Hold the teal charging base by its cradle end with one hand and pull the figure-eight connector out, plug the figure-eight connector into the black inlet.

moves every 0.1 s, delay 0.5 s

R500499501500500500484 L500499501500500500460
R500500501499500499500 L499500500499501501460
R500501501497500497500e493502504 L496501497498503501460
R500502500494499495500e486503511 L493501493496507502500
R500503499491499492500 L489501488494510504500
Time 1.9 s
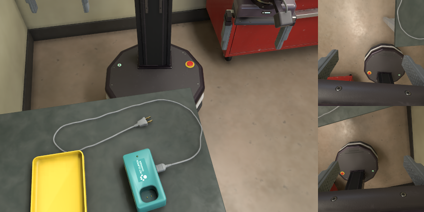C557 R442630405500600500400500499110e400559467 L551636382500600500400500499110e574562455

R500503499489499490500 L486503484493512505460
R501504499488498488500 L483503481492514506460
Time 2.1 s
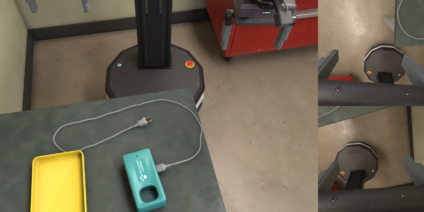C557 R442630405501600500400501499108e399559467 L551636382500600500400500500110e575562455

R501504498487498487500 L482503480492515506470
R501503498487498487500 L483503481491515506500e506515491
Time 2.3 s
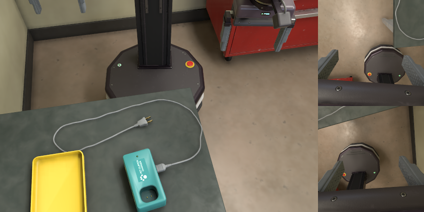C557 R442630404504600495400504498094e396560470 L549637380498600497400498505099e575563455

R501503498487499488500 L483503481491515507500e508518489
R501503498486499488500 L483503480491515507500e506518489
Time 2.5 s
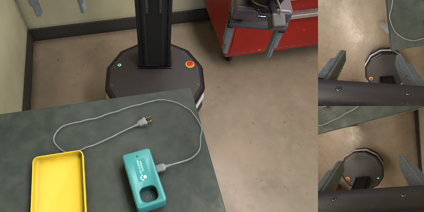C557 R442631404512598487401512497094e389564474 L546637376494600492401495514070e576564454

R501502498486498487500 L484502480491515506500
R501503499487498487500 L483503481491515506500
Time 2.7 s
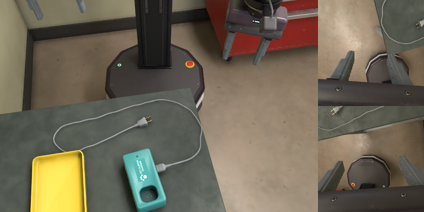C557 R442632403522595478402521493094e381571478 L542638371488599488404492526042e577566453

R500503499487498488500 L482502482491515507500
R500502499486498488500 L483502482491515507500
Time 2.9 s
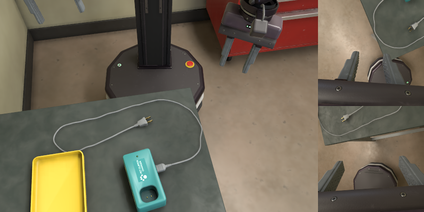C557 R442633403531590469405529490094e374579483 L538639367482597483408489538040e579569451

R501501499486499487500 L484502481491515506500
R501501500487499487500 L483503482491515506500
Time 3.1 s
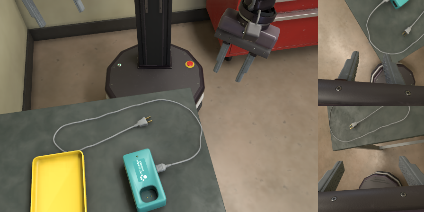C557 R443634402540583460409538485094e368588488 L534640362475594479414488549040e580572449

R501501499487498488500 L482502482491515507500
R501500499487498488500 L483502482492515507500
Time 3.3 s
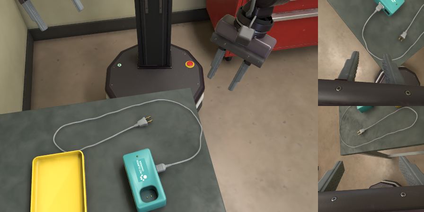C557 R442634402547576455412543481094e366593490 L531640359470592477419488557040e580574448

R501499499487498488500 L484503482491515506500
R501500499487498487500 L484505483491515506500
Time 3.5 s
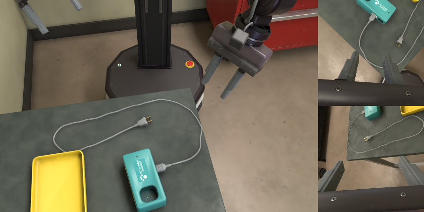C557 R442635401554566448416549475094e363605496 L527641354462589475427488567040e580576447

R502499500487499487500 L485506485492514506500
R501499500486499488500 L487507487493512506500
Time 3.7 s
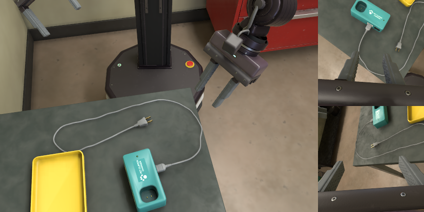C557 R442635401561555443422554469094e363617501 L523642350455585474436490576040e579579444

R502498499486498488500e510520514 L490506490494509505500
R502498499487498487500 L494504494496506503500
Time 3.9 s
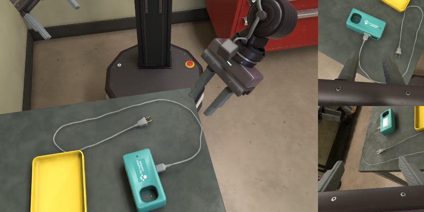C557 R442635400566543439428558462094e364626506 L519642345448582474446492583040e576582442

R507502491491499494500 L497502498498503501500
R515507477498502505500
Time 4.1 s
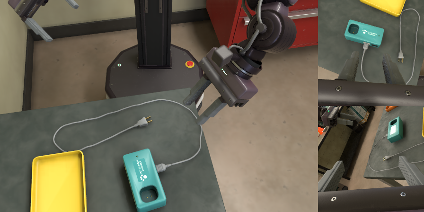C557 R442635399571526435436561454094e368638513 L515644340440577476458496591040e572588438

R517509473502503510500
R514506478503502509500
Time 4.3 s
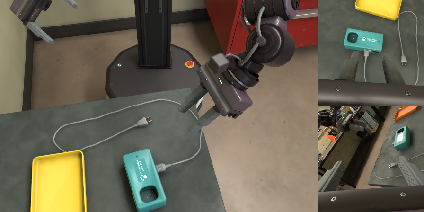C557 R443635399574512434442562447094e370643517 L512646338436573478466499594040e569591436

R511502483502502507500
R510501485502502506500 L501498502
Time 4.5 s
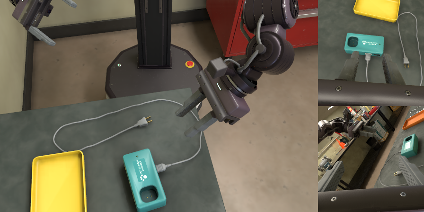C557 R443636398575503434447562442094e371645518 L511646337434572478468500595040e568592435

R509502485502502506500
R511502482503503507500e511524469
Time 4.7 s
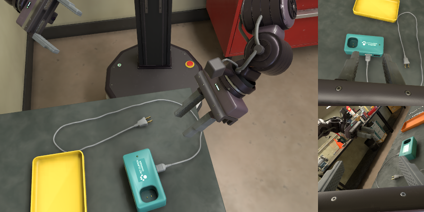C557 R448638391574509433441557443094e368639508 L511646337435572478468500595040e567593435

R516503477504503509500e521538458
R520502473503502511500e529537449
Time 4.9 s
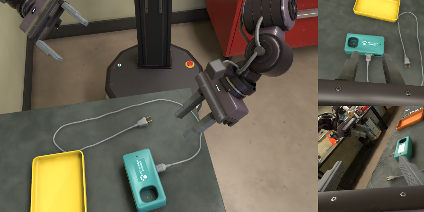C557 R450639387573513433438556444094e366636505 L511647336435572478468500595040e567593435

R523503468504502513500e533525442
R527504463505503514500
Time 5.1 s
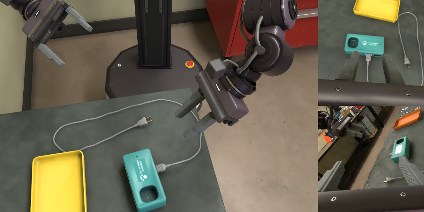C557 R452639382571518432434553446094e366633496 L511646337435572478468500595040e567593435

R529503459505504515500
R528503458505504516500
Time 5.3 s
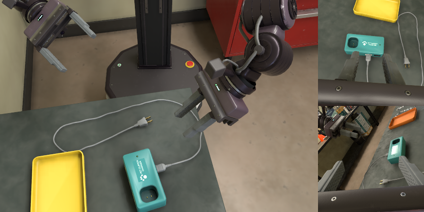C557 R456640377568525430430550450094e370641488 L511646337435572478468500595040e567593435

R527502458505504516500
R527502458505505516500
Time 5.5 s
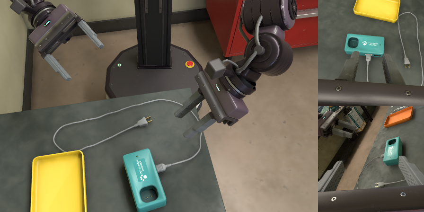C557 R461641370564533430425545452094e377647476 L511646336435572478468500595040e567593435

R527503458504505516500
R527503458505504515500
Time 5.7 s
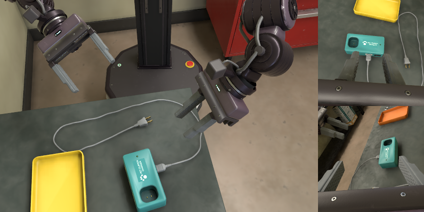C557 R466642363560540430420540454094e381647469 L511647336435572478468500595040e567593435

R524503461505504514500
R521502466504504513500
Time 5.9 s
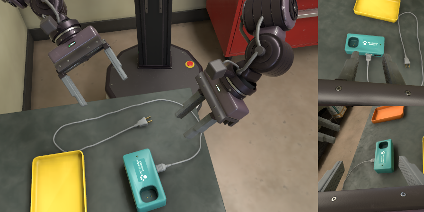C557 R472644353552550431415531458094e390645455 L511647336435572478468500595040e567593435

R515501474502504510500
R509500484501503506500
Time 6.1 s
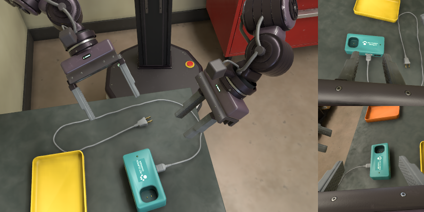C557 R480645341541560431409519462094e406636440 L511646336435572478468500595040e568593435

R503500491501502503500
R500500497
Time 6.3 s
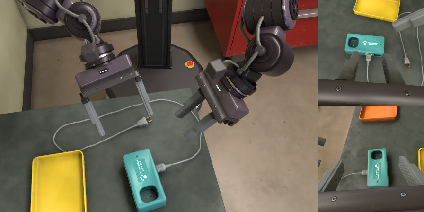C557 R485645334535565433407512464094e413632436 L511646336434572478468500595040e568593435

hold
hold
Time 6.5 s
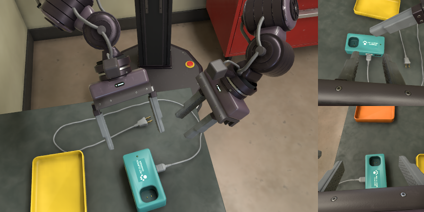C557 R490646326525571434406502467094e429620430 L512647336434572478468500595040e568592435

hold
hold
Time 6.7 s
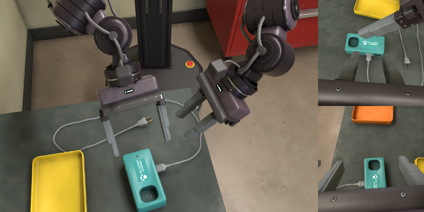C557 R491646324522572434405500468094e432619429 L512646336434572478468500595040e568592435

hold
R499499503 L500499504
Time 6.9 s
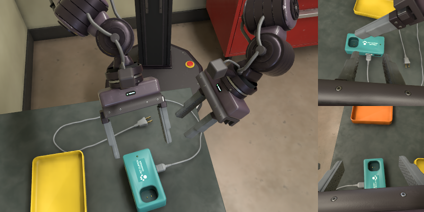C557 R492646323521572434405499468094e435617429 L511646336434572478468500595040e568592435

hold
hold
hold
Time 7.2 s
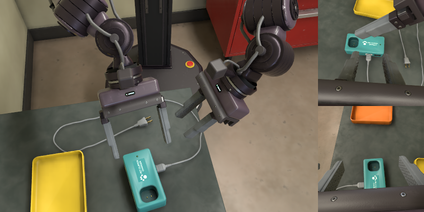C557 R491646323522572434405499468094e434617429 L511646336434572478468500595040e568592435

hold
R500503502e503501500 L499503502e495508498
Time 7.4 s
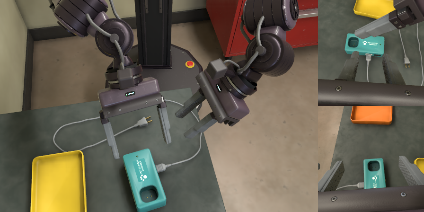C557 R491646323522572434405500468094e434617429 L511646337434572478468500595040e568592435

R500509502e503508500 L499509503e495514498
R499515502e503515500 L500516502e495521497
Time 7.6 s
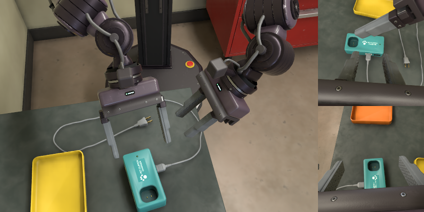C557 R491646323522572434405500469094e434618429 L512646337434572478468500595040e568592435

R499521502e503520500 L500522501e495525497
R499525501e503523500 L500525502e495527497
R500522501e503520500 L500522502e496525497
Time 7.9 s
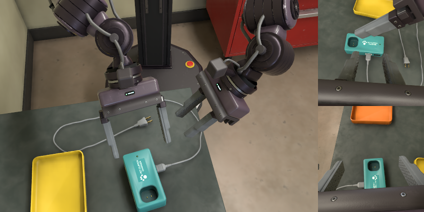C557 R491647323522572434405500468094e434618429 L511647337434572478468500595040e568593435

R500518502e503518500 L500518502e495523498
R499517503e503518500 L499517503e495524498
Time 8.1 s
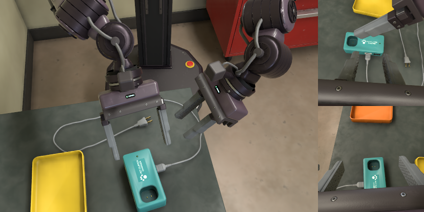C557 R491651323522572434405500468094e434621429 L511651337434572478468500595040e568596435

R499520502e503520500 L500519503e495526498
R500521502e504521500 L500521502e495526497
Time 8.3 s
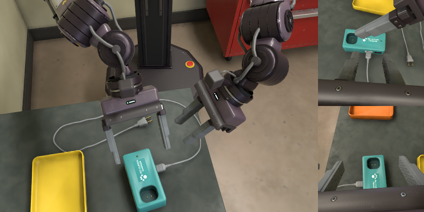C557 R491655323522572434405500468094e434624429 L511655337434572478468500595040e568599435

R500520502e504519500 L500520501e494525497
R500519502e503518500 L499519502e494524498
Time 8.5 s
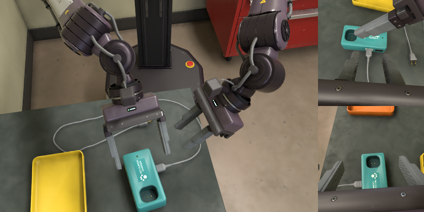C557 R491661323522572434405500468094e434631429 L511661337434572478468500595040e569606435

R499519502e503519500 L499519502e495525498
R499517502e504519500 L500517502e495524498
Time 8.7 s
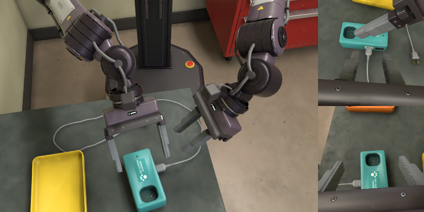C557 R491665323522572434405500469094e433636429 L511665337434572478468500595040e569610435

R499513501e505516499 L500513502e494522498
R500506502 L500507502
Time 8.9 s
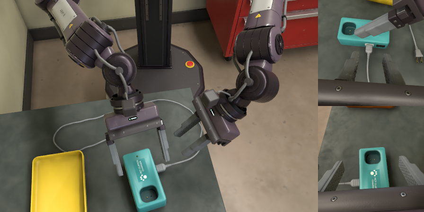C557 R491669323522572434405500468094e434638429 L511669337434572478468500595040e569613435

hold
hold
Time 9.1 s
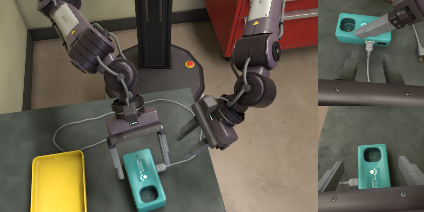C557 R491674323522572434405500468094e434643429 L511674337434572478468500595040e568618435

hold
R499501501
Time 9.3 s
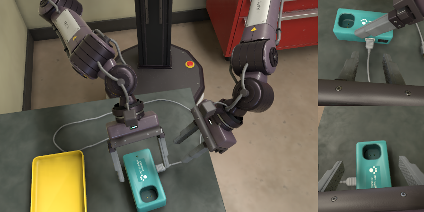C557 R491678323522572434405500468094e434647429 L511678337434572478468500595040e568622435

hold
R500502499
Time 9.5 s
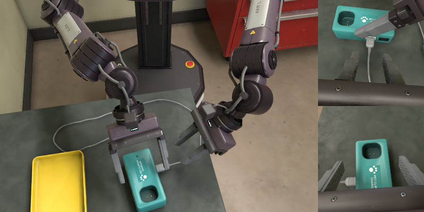C557 R491678323522572434405500468094e434650429 L511679337434572478468500595040e568625435

R501507495
R503513489499501499500
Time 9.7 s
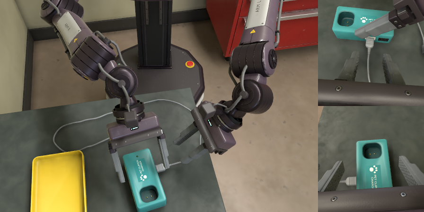C557 R491678323522572434405500468094e434649429 L511679337434572478468500595040e568624435

R504520484
R505521483
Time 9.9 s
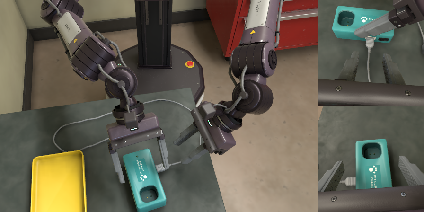C557 R491679323522572434405500469094e434649429 L511679337434572478468500595040e568624435

R505516485500500500460
R503509489499500500460e536489503
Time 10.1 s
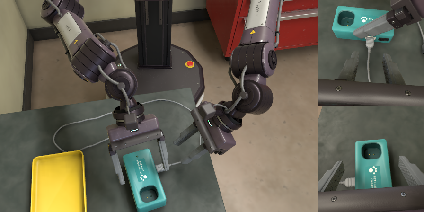C557 R491680322522572434405500468094e434649429 L511679337434572478468500595040e568624435

R502506494499500500460e525495504
R500509500e515498504 L496502501
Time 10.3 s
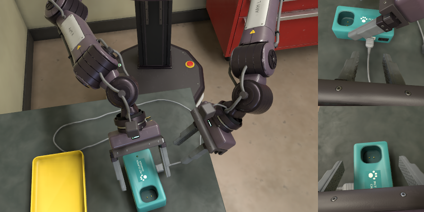C557 R492683319522572434405500469094e437649429 L511679337434572478468500595040e568624435

R500506504500500500460 L492508499
R498500504500500500460 L487515497499501501500
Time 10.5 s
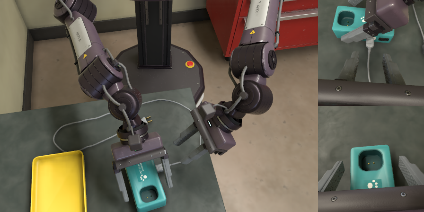C557 R494688314522572434405500469094e443648429 L511679337434572478468500595040e568624435

R498499504500500500490 L483521494
R498499505500500500490 L482522494
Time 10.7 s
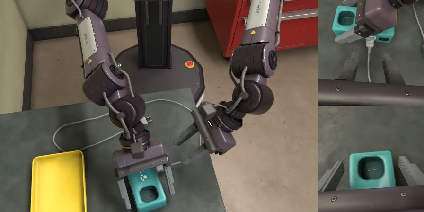C557 R494690311522571433405500469094e451645430 L512679337434572478468500595040e568624435

R498499505500500500490 L484518496
L487513499
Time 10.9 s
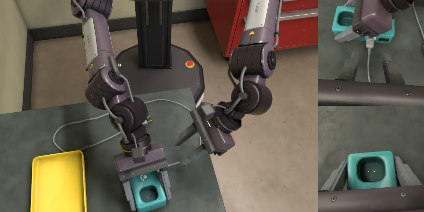C557 R495692311522572434405500469070e455644431 L510681336434572478468500595040e567626435

L491509500
R499499506 L495505501
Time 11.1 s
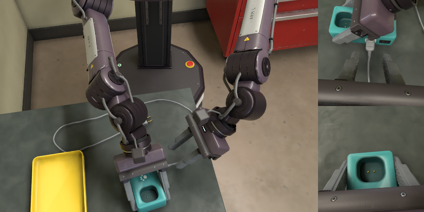C557 R495692311522572434405500469070e455644431 L506685335434571478469500595040e563630433

L498502502
hold
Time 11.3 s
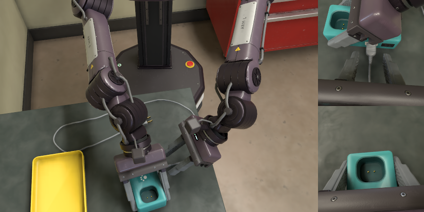C557 R495692311522572434405500469070e455644431 L504689333433571478469500595040e561632432

L500499503500500500460
hold
